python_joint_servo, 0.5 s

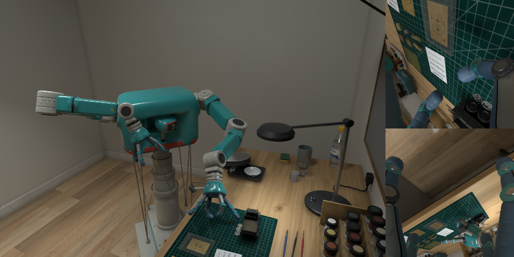R joints 109 67 -87 131 97 -57 31, 383 -114 190, 21 32 -92, 50 77 39, 126, tips 0 -73 123, 72 0 123, 0 72 123, -72 0 123. L joints 75 24 -63 62 -133 47 -113, 707 44 59, 66 -30 -68, -75 -24 -62, 29, tips 0 21 111, 94 0 111, 0 -21 111, -96 0 108. Torso joints 331. Camera 1367 -229 666, -89 28 -35, 32 95 -5
right.servo_j([1.911, 1.168, -1.520, 2.290, 1.692, -1.001, 0.547])
right.gripper.move(0.126)
right.move_thumb(0.000, -0.073, 0.123)
right.move_index(0.072, 0.000, 0.123)
right.move_middle(0.000, 0.072, 0.123)
right.move_ring(-0.072, 0.000, 0.123)
left.servo_j([1.308, 0.418, -1.094, 1.077, -2.322, 0.823, -1.966])
left.gripper.move(0.029)
left.move_thumb(0.000, 0.021, 0.111)
left.move_index(0.094, 0.000, 0.111)
left.move_middle(0.000, -0.021, 0.111)
left.move_ring(-0.096, 0.000, 0.108)
torso.move(0.331)

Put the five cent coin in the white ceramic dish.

right.servo_j([1.910, 1.170, -1.520, 2.291, 1.691, -1.000, 0.546])
left.servo_j([1.356, 0.272, -1.096, 0.743, -2.205, 0.694, -2.156])
left.move_index(0.097, 0.000, 0.108)
